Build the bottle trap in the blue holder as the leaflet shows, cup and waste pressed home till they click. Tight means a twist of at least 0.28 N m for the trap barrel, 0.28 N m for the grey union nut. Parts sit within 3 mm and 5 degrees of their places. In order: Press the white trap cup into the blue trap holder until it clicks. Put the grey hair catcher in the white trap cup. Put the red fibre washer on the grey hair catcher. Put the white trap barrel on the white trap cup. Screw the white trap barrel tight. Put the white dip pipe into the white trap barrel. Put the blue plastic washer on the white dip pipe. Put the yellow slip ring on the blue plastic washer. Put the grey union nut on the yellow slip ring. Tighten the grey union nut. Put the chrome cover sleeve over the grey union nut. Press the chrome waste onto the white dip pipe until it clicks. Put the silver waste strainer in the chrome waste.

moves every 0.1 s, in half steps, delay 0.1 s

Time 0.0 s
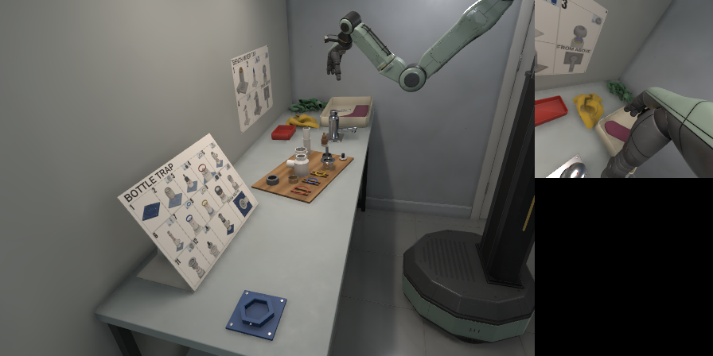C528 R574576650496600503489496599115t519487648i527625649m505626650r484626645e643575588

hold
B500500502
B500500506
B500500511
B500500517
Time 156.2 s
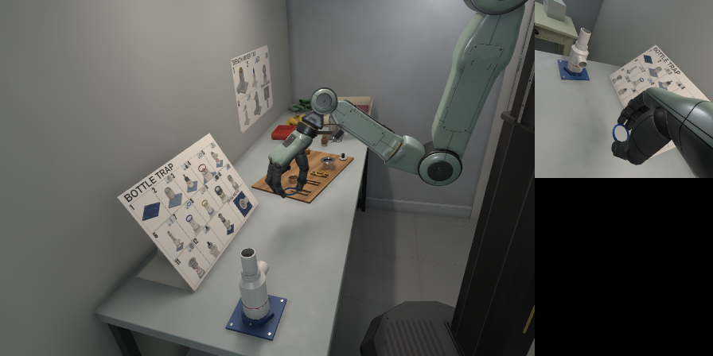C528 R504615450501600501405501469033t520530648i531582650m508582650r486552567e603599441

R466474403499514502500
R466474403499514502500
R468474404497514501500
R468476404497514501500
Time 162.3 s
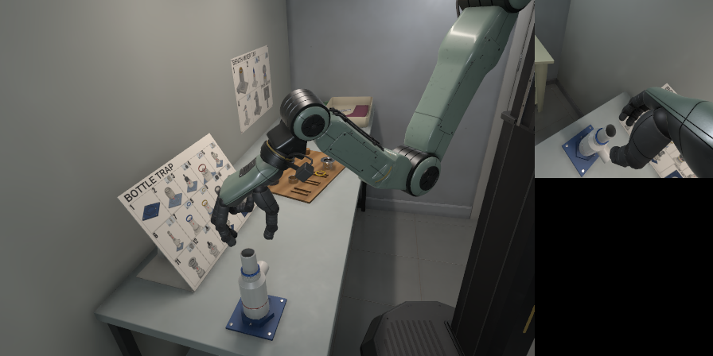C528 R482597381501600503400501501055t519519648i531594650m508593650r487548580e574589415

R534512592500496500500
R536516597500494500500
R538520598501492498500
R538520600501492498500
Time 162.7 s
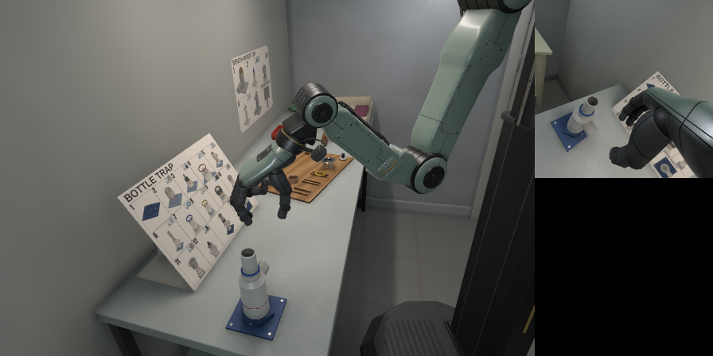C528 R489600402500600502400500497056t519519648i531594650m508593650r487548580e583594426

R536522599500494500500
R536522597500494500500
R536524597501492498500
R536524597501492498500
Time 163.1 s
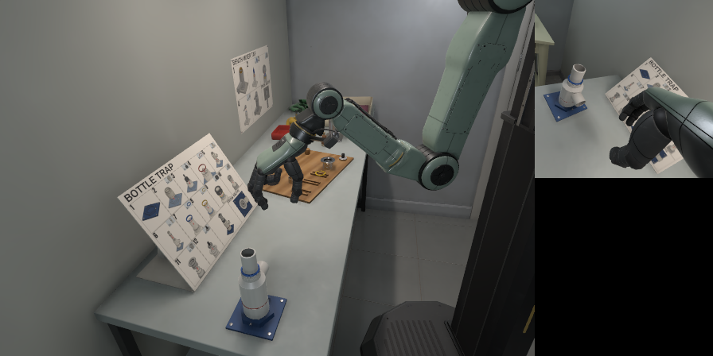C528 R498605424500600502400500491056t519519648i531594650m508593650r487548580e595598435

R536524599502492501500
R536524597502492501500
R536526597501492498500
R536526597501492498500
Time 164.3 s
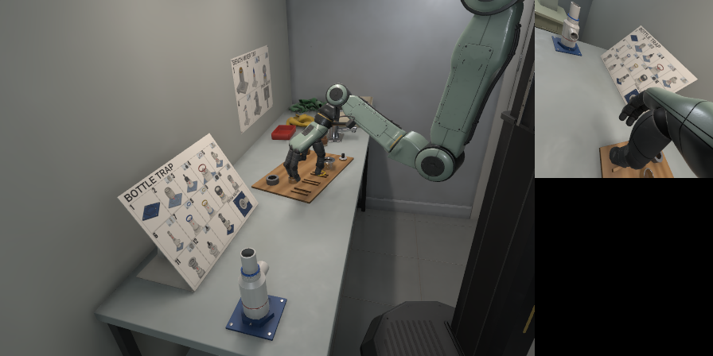C528 R522623490499600500404499471056t519519648i531594650m508593650r487548580e606599446

R534528597503492499500
R534528597503494499500
R535530595501494498500
R536532593501494498500
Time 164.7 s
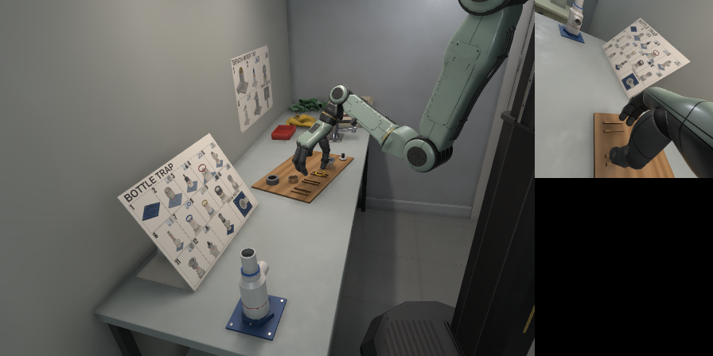C528 R530629511499600500406499465056t519519648i531594650m508593650r487548580e602597456

R534530586503494499500
R528526576503496499500
R520520557503498499500
R515516540503498499500
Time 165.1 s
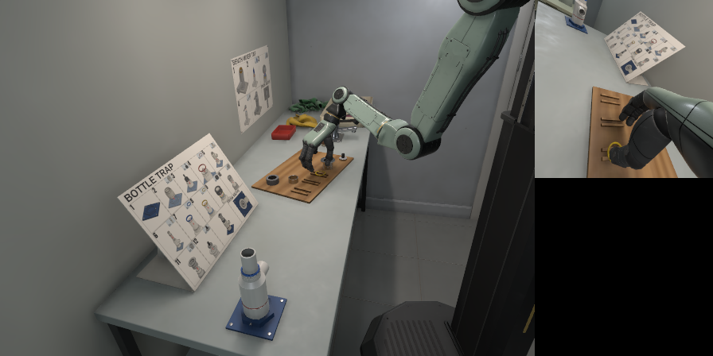C528 R537636530500600500408499461056t519519648i531594650m508593650r487548580e600594469

R509512524
R505508512
R501504504
R499502502
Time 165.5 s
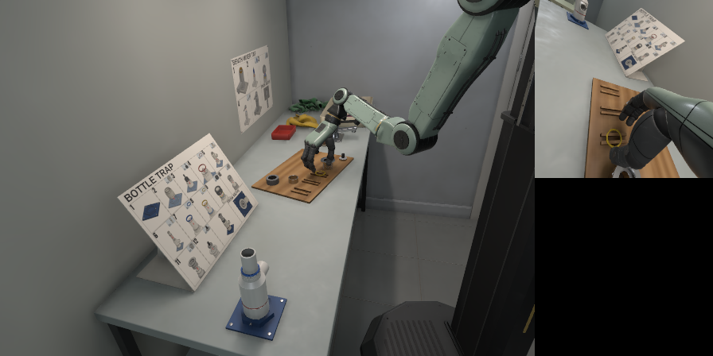C528 R539638534500600500408500461056t519519648i531594650m508593650r487548580e599592473

hold
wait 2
R501520498498500499500
R501538498
R500534500
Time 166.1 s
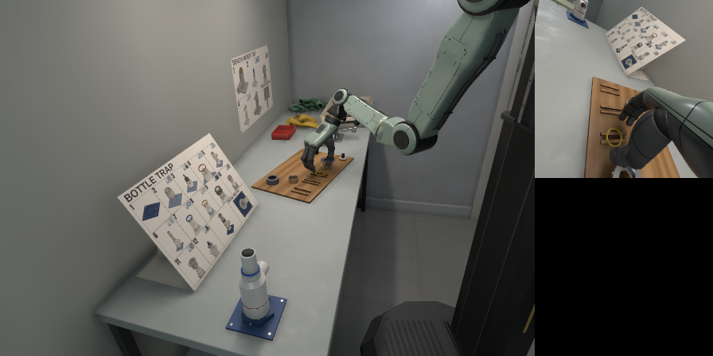C528 R539640534500600500408500461056t519519648i531594650m508593650r487548580e599592473

R500522500
R500512500
hold
R500502500
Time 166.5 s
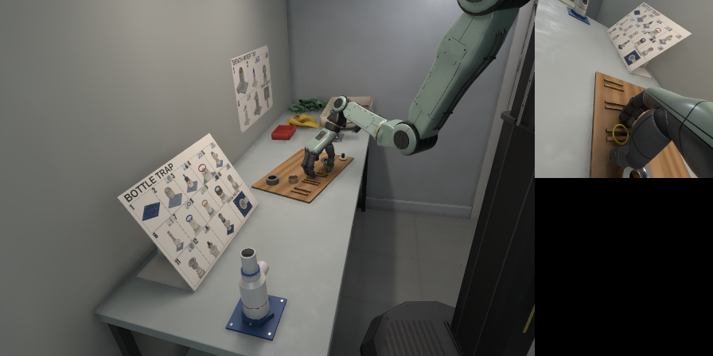C528 R539646534500600500408500461056t519519648i531594650m508593650r487548580e599592473

hold
Rm500501500
hold
Rt500502500i500498500m500498500
R502502501t500505500i500495500m500495500
R502504501
Rt500504500i500495500m500495500
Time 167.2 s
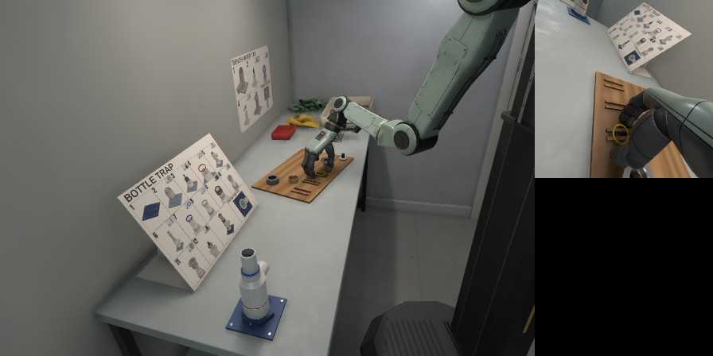C528 R539646534500600500408500461052t519520648i531592650m508591650r487548580e600592473

Rt500504500i500495500m500495500
Rt500504500i500495500m500499500
Rt500504500i500495500m500501500
Rt500505500i500495500
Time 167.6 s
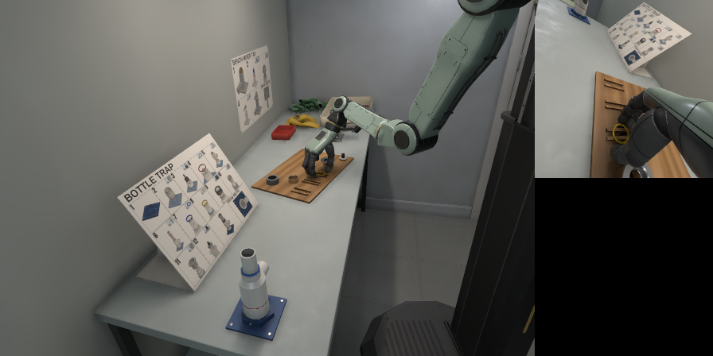C528 R539646535500600500408500461045t519523649i531586650m508587650r487548580e600592473

Ri500495500
R500504500t500505500i500495500
Rt500506500i500495500
Ri500494500
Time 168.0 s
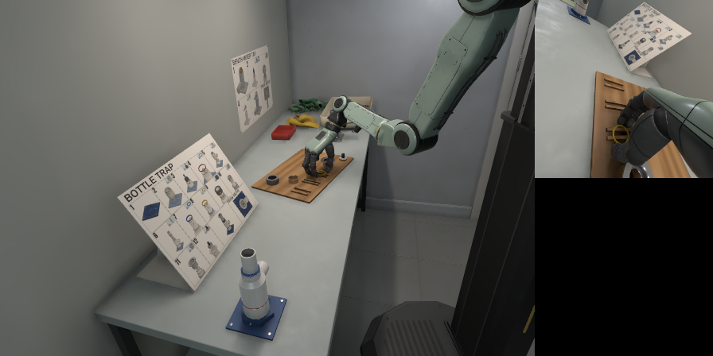C528 R539646535500600500408500461040t519525649i531581650m509589650r487548580e600592473

Rt500503499i499498499m500498499
Rt501507498i499497498m500496499r500500497
Rt501511498i499495498m499495499r500500496
R500504500
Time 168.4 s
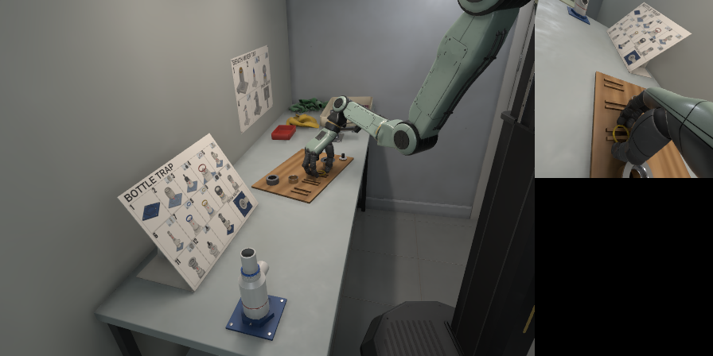C528 R539646535500600500408500461038t519527649i531580650m509588649r487548579e600592473

R500502500i499494499r500500497
R500496500i499494499m500495499r500500497
R500488500r500500497
R501476503i499493499m500495499r500501497
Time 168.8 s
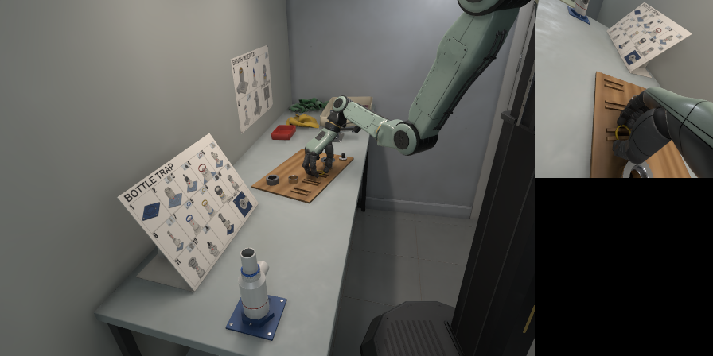C528 R539646534500600500408500461032t519532648i531579650m508586649r487549574e599592473

R502472501t501503500i500496500m500497500r500501497
R500474500r500501497
R498482499t500502500i500499500m500499500r500501498
R498490499t499499501i500500501m500499501r500499510
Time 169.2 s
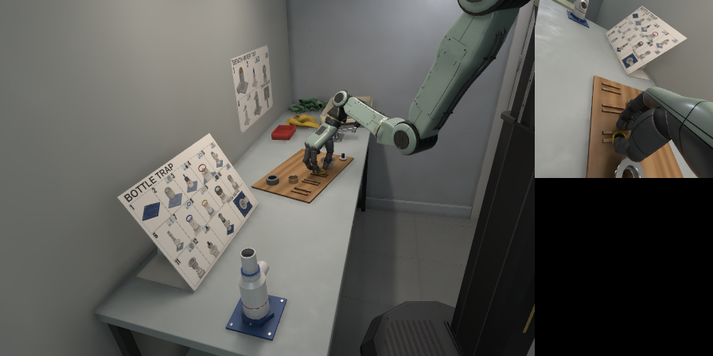C528 R539640535500600500408500461022t520536648i530573649m508582649r487550570e599592473

R500496500t499502501i500498501m500497501
Rt500502501i500497501m500497501
Rt500504500i500495500m500495500
Rt500505500i500494500m500495500
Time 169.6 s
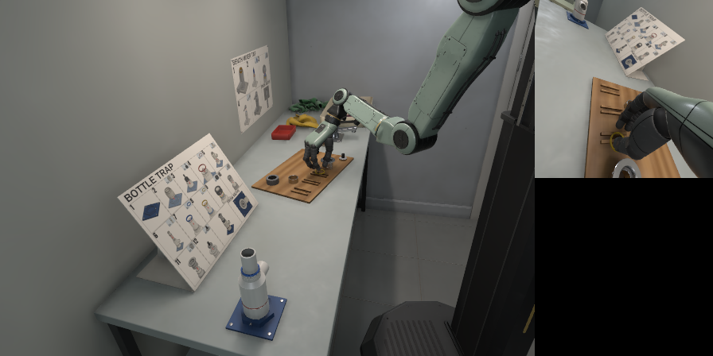C528 R539639535500600500408500461018t519538649i530571650m508579650r487549580e599592474

Rt500505500i500494500m500495500
Rt500504500i500494500m500495500
Rt500505500m500495500
Rt500505500m500495500
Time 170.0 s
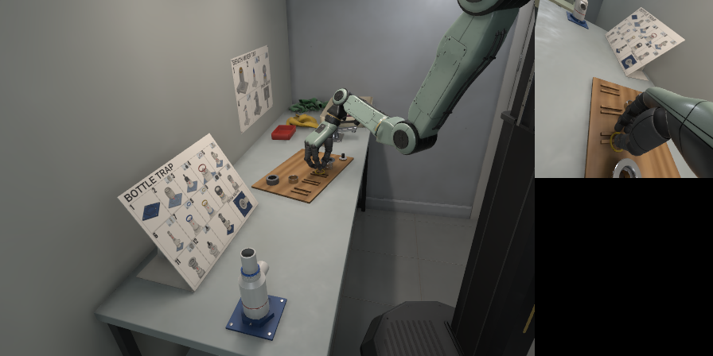C528 R539639535500600500408500461005t520544649i531564651m508572650r487549580e599592474

R500500500500502500500t500505500m500495500
R499500502498508499500t500504500m500495500
R499500504494514498500m500495500
R498500506492520499500t500503499i500498499m500499499r500500499
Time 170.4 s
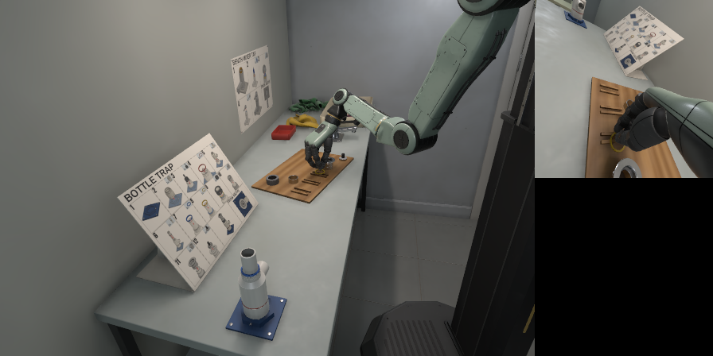C528 R539639535500600499407500463000t520549649i531562651m508566650r487549580e599592473

R499500508490524499500t500505498m500499499
R499500508488526498500t500506498i499497499m500499499r500500497
R499500508488528498500t500504499m500499500r500500496
R499500508490526499500
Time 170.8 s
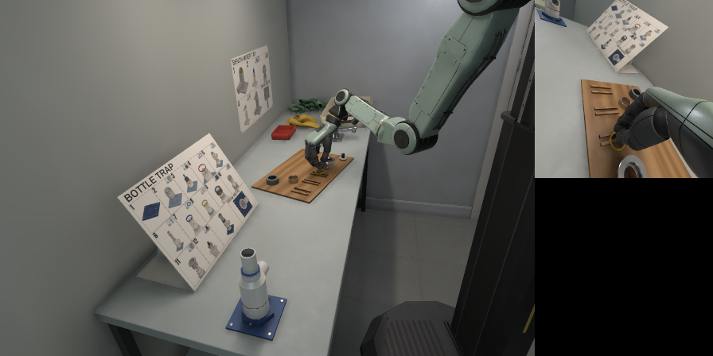C528 R539639536501600491402499480000t519551648i531562650m508564649r487549579e600592474

R500500506491522501500r500501497
R499500504493518502500i500498499
R499500502496512501500
R501498503498506499500r500500501
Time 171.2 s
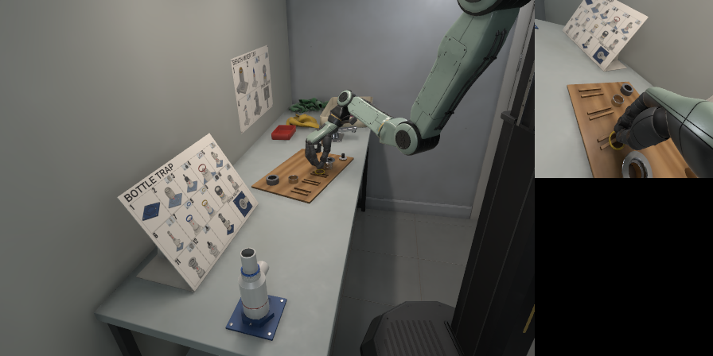C528 R538639537498599483400498498000t519551649i531562650m508564650r487550574e601592473

R501500503500504500500
hold
hold
Rr500500499
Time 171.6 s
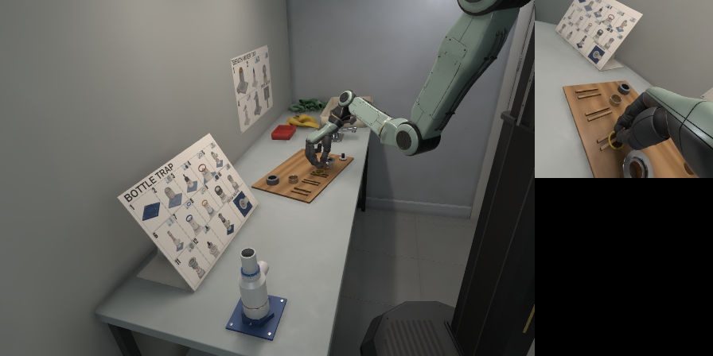C528 R538639538498598483400498501000t519551649i531562650m508564650r487550575e601592473

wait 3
Rt500496501i501507502m500498499
Rt500480504i501523505m498487482r500499501
Rt497455502i496546502m499484460r500499503
Rt500448498i492549497m498492451r500499504
Rt502463497i489537494m501502467r500500504
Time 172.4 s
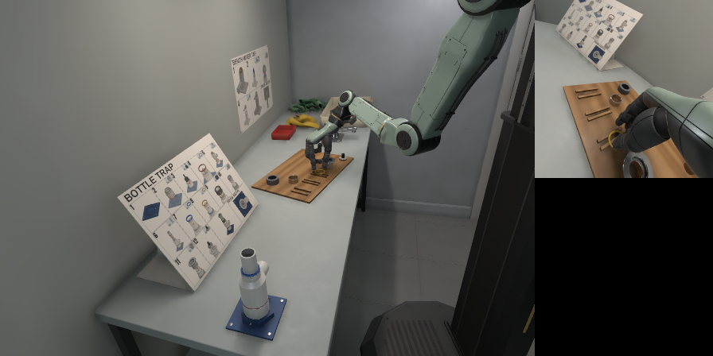C528 R538639538498598483400498501021t519529652i531588655m506550627r487549576e601592473

Rt502478496i494519495m502504483
Ri495507497m501502493
Rm501501496
Rt500503501i499496501
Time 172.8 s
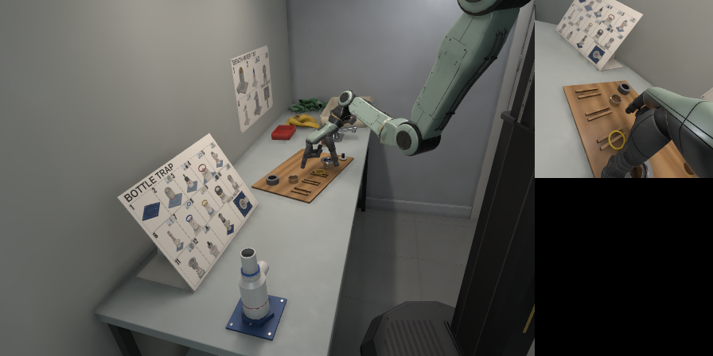C528 R538639538498598483400498501080t520489648i521624649m507552591r487549579e601592473

Rt500507501i500491502
Rt500510500i500488501
Rt500511500i500489500
Rt500510500i500490500
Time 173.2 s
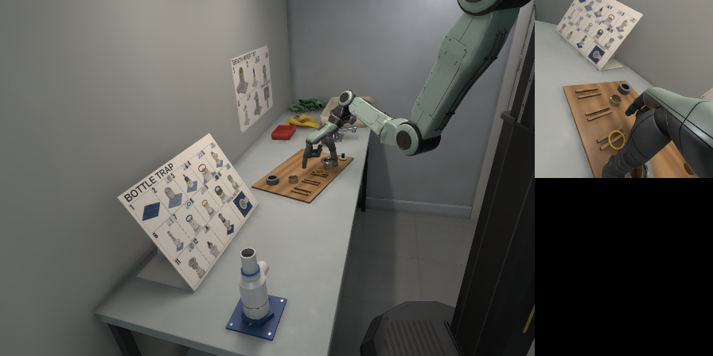C528 R538639538498598483400498501069t520496649i520614650m508553590r487549579e601592473

Rt500510500i500491499
Rt500509498i500490493
Rt500510493i501490488
Rt501511485i502491485
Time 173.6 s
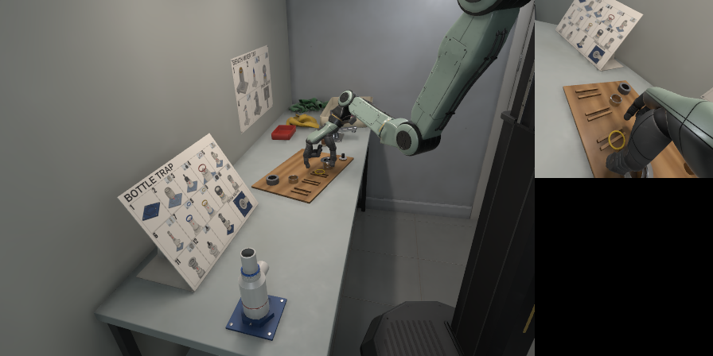C528 R538639538498598483400498501048t520509648i520600648m508553590r487549579e601592473

Rt502510483i501496492
Rt501504490i501497493
Rt500503494i499500501
Rt500504497i500498502m500500498r500500499
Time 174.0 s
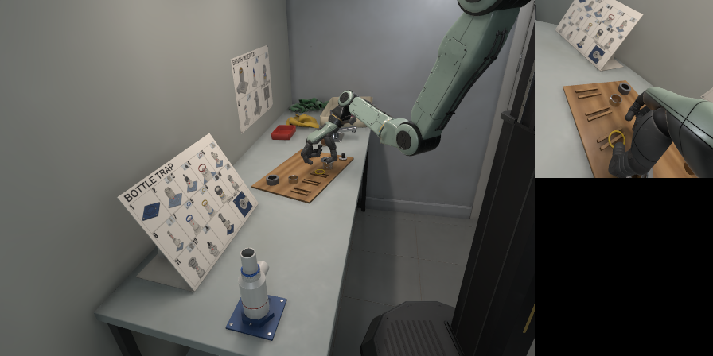C528 R538639538498598483400498501031t522522631i522591633m508553590r487549579e601592473

Rt500500499i500499498m500500501r500500501
Rt500500503i501497498m500499500r500500499
Rt500503502i501495497m500500497r500500497
Rt500499499i500501498m500501500r500500501
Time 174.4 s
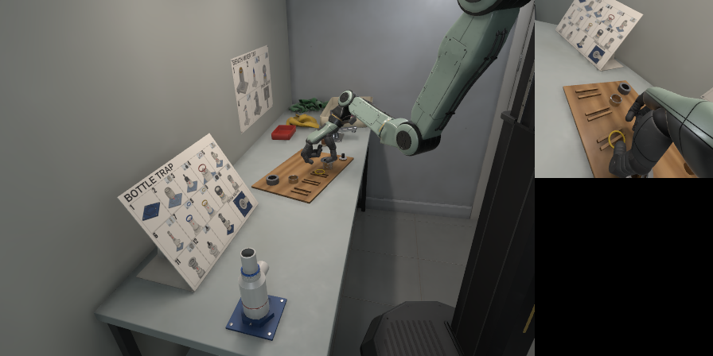C528 R538639538498598483400498501028t522523631i522588632m508552589r487549579e601592473

Rm500500501r500500502
R500506500m500500502
R501516498i500501500
R501526498
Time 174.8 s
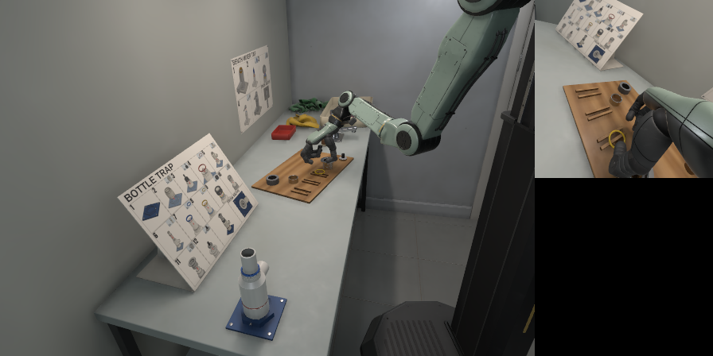C528 R538640538498598483400498501029t522523629i522590630m508552589r487549580e601592473

R498532499
R498532499
R500526500500500500500
R500518500
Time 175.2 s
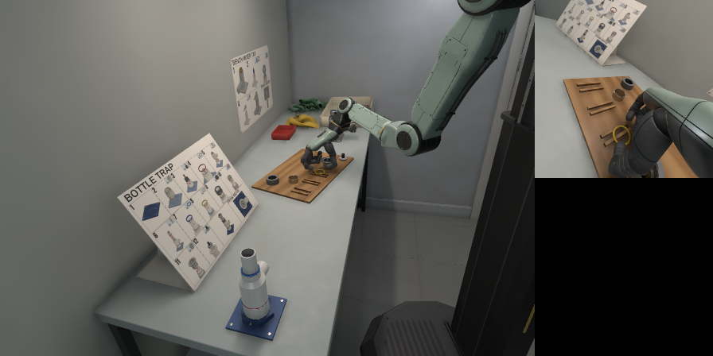C528 R538647537498598483400498501030t522522629i522590630m508553589r487549580e602593472

R500512500
R500508500
hold
hold
